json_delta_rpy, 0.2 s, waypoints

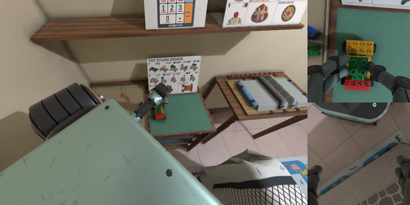R 103 -331 593, 0 0 -100, 97 26 0, 126, tips 0 -75 146, 12 74 147, -12 74 147. L 450 332 905, 18 21 -96, 77 -64 0, 25, tips 0 21 145, 12 -22 146, -12 -22 146. Base. Head 44 56. Camera 103 50 1590, 40 39 -83, 69 -72 0

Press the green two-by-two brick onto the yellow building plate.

{"right": {"position": {"x": 0.1, "y": -0.2, "z": -0.1}, "thumb": {"thumb_x": 0.0, "thumb_y": 0.1, "thumb_z": 0.0}, "index": {"index_x": 0.0, "index_y": -0.1, "index_z": 0.0}, "middle": {"middle_x": 0.0, "middle_y": -0.1, "middle_z": 0.0}}, "left": {"position": {"x": 0.8, "y": -0.2, "z": -3.4}, "rotation": {"roll": 0.0, "pitch": 0.4, "yaw": 0.0}, "grip": 0.08, "thumb": {"thumb_x": 0.0, "thumb_y": -24.4, "thumb_z": -10.2}, "index": {"index_x": 0.0, "index_y": 20.4, "index_z": -7.8}, "middle": {"middle_x": 0.0, "middle_y": 21.5, "middle_z": -8.0}}, "head": {"pan": -0.1, "tilt": 0.0}}
